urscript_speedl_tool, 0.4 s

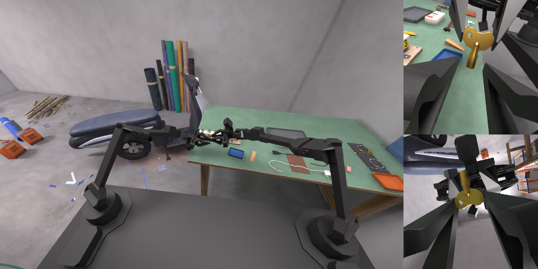R 59 551 592, -91 34 22, -23 2 -97, 26. L 43 586 595, 97 15 -21, -21 1 -98, 26. Camera 1514, 0 66 75, 100 0 0

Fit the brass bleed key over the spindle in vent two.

speedl(in_tool([0.011, -0.018, -0.009, 0.16, 0.05, 0.08]), a=5) # right
rq_move(168) # right
speedl(in_tool([-0.005, 0.000, -0.024, 0.02, 0.00, -0.01]), a=5) # left
rq_move(153) # left
